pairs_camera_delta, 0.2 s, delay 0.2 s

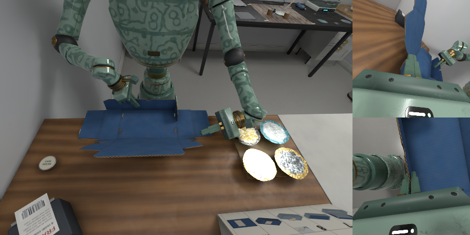R -183 -63 727, 39 54 75, 7 79 -61, 3. L 103 55 586, -94 32 -11, -33 -94 9, 0. Base. Camera 1395, 8 -61 -79

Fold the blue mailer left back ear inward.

R: position x=+0 y=+0 z=+0 rotation rx=+0.2 ry=-0.4 rz=+0.3 grip=-3 | L: position x=+5 y=+55 z=+50 rotation rx=+24.1 ry=+22.7 rz=-15.6 grip=+1 | base forward=+0 left=+0 turn_left=+0.0
